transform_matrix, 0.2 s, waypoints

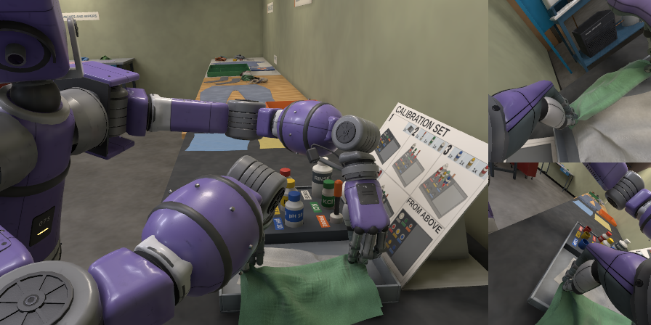R 414 73 74, 0 0 -100, -35 94 0, 0, tips 14 38 125, 21 51 126, 1 53 126, -13 47 121. L 606 144 74, -2 5 -100, -35 94 6, 0, tips 15 -44 124, 23 -50 126, 7 -51 125, -13 -47 122. Base. Camera 596 -456 480, -30 89 -36, 95 30 -3
right matrix: -0.938 -0.346 -0.001 0.414 -0.346 0.938 -0.002 0.073 0.002 -0.001 -1.000 0.074; gripper: 0.000; thumb: 0.014 0.038 0.125; index: 0.021 0.051 0.126; middle: 0.001 0.053 0.126; ring: -0.013 0.047 0.121
left matrix: -0.938 -0.346 -0.023 0.606 -0.347 0.936 0.055 0.144 0.002 0.059 -0.998 0.074; gripper: 0.000; thumb: 0.015 -0.044 0.124; index: 0.023 -0.050 0.126; middle: 0.007 -0.051 0.125; ring: -0.013 -0.047 0.122
base: 0.000 0.000 0.000

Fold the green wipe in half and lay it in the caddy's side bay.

right matrix: -0.938 -0.346 0.001 0.409 -0.346 0.938 0.000 0.089 -0.001 0.000 -1.000 0.067; thumb: 0.021 0.084 0.098; index: 0.018 0.024 0.111; middle: 0.005 0.037 0.118
left matrix: -0.938 -0.346 -0.025 0.600 -0.347 0.935 0.074 0.160 -0.002 0.078 -0.997 0.068; thumb: 0.021 -0.085 0.099; index: 0.018 -0.023 0.111; middle: 0.005 -0.038 0.119
